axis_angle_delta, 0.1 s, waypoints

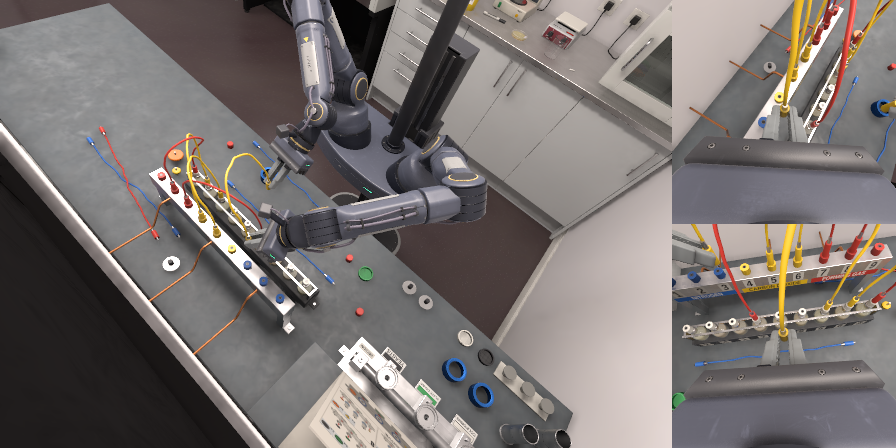R 500 -81 205, 67 -5 -74, -7 -100 1, 11. L 657 29 217, 29 -61 -73, -90 -44 1, 11. Base. Camera 903 345 956, -49 -24 -84, -67 72 18

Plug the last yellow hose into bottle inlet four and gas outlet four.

right position: 0.0 0.6 0.0; rotation: 0.10 0.17 0.98 0.1; gripper: 0.0
left position: 2.0 -2.2 -1.0; rotation: 0.98 -0.14 -0.16 0.8; gripper: 0.0
base: 0.0 -0.1 0.0
